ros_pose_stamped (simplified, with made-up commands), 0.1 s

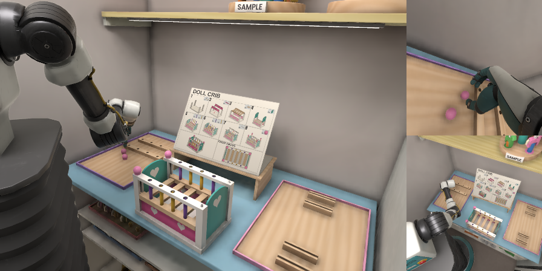R 552 -323 63, 0 1 -100, 96 29 0, 38, tips 15 20 124, 24 73 125, 7 73 125, -10 40 66, -21 40 59. Base. Camera -626 -284 601, 86 -33 -40, -35 -94 3
pose: {position: {x: 0.5522, y: -0.3227, z: 0.0629}, orientation: {x: -0.596, y: -0.803, z: -0.002, w: 0.002}}
gripper: {position: 0.0380}
thumb: {thumb_x: 0.0145, thumb_y: 0.0203, thumb_z: 0.1240}
index: {index_x: 0.0238, index_y: 0.0734, index_z: 0.1249}
middle: {middle_x: 0.0065, middle_y: 0.0732, middle_z: 0.1254}
ring: {ring_x: -0.0097, ring_y: 0.0403, ring_z: 0.0658}
little: {little_x: -0.0210, little_y: 0.0395, little_z: 0.0591}
base: {forward: 0.0000, left: 0.0000, turn_left: 0.000}

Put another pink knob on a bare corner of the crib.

pose: {position: {x: 0.5517, y: -0.3231, z: 0.0514}, orientation: {x: -0.596, y: -0.803, z: -0.002, w: 0.002}}
gripper: {position: 0.0368}
thumb: {thumb_x: 0.0155, thumb_y: 0.0223, thumb_z: 0.1240}
index: {index_x: 0.0237, index_y: 0.0734, index_z: 0.1249}
middle: {middle_x: 0.0065, middle_y: 0.0723, middle_z: 0.1244}
ring: {ring_x: -0.0098, ring_y: 0.0406, ring_z: 0.0655}
little: {little_x: -0.0217, little_y: 0.0393, little_z: 0.0585}
base: {forward: 0.0000, left: 0.0001, turn_left: 0.000}
